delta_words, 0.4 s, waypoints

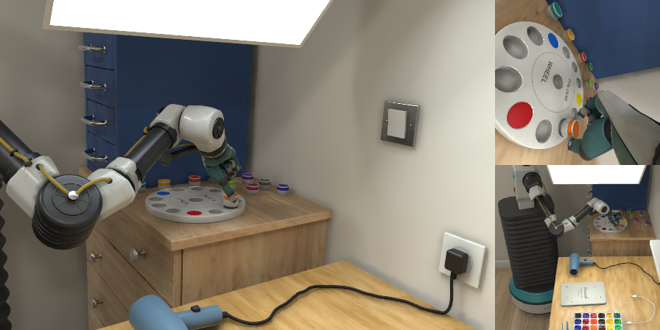R -25 328 1070, 47 87 11, -22 0 98, 15, tips 15 26 124, 15 67 125, 6 45 63, -10 43 56, -22 41 51. Base. Camera 377, 1 23 97, 100 -5 0

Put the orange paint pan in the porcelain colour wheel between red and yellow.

R left 3 down 5 tipaway 2 tipright 3 close 15t501512497i502487497m500499500r500499500l501500500 B500500500
